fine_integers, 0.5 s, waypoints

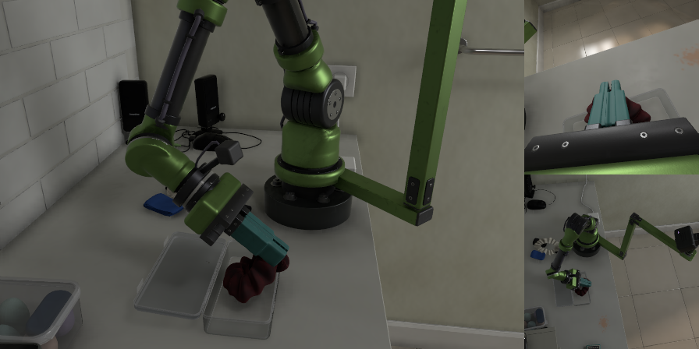R 220 170 78, -47 67 -58, 82 58 0, 3. Camera 556 575 436, -56 -72 -42, -79 61 1
21955,16951,7829,-10327,-19908,-5313,306

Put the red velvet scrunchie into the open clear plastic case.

23178,15766,4138,-10345,-20050,-5191,0
